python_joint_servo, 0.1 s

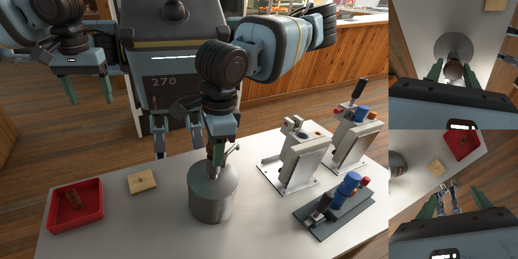R joints 138 58 -80 127 -64 104 -97, 361 -240 291, 0 1 -100, -16 -99 -1, 81. L joints 138 16 -104 85 -70 84 156, 527 50 212, 1 0 -100, -100 0 -1, 48. Torso joints 401. Base. Camera 861 -51 538, -79 13 -60, 16 99 0
right.servo_j([2.414, 1.007, -1.402, 2.218, -1.112, 1.812, -1.698])
right.gripper.move(0.081)
left.servo_j([2.406, 0.283, -1.812, 1.492, -1.221, 1.471, 2.716])
left.gripper.move(0.048)
torso.move(0.401)
base.move(0.000, 0.000, 0.000)

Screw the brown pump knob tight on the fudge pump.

right.servo_j([2.415, 1.006, -1.401, 2.217, -1.110, 1.813, -1.698])
left.servo_j([2.424, 0.278, -1.836, 1.490, -1.201, 1.456, 2.891])
